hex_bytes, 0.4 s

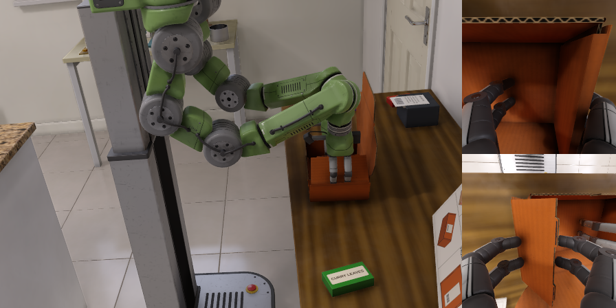R 214 755 1206, 2 97 23, 9 -23 97, 49, tips 18 -33 131, 18 33 132, -18 32 131, -18 -32 131. L 232 833 1403, 0 100 -3, 10 3 99, 80, tips 19 48 147, 18 -47 146, -18 -49 146, -18 48 147. Base. Camera 849, -5 49 87, 99 11 0

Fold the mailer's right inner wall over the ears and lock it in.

8028717FE7EB7EB7F9A048008117F68008008008008008008007ED7FF7FF8048018008008003FA800800800800800800800800800800800800800800800
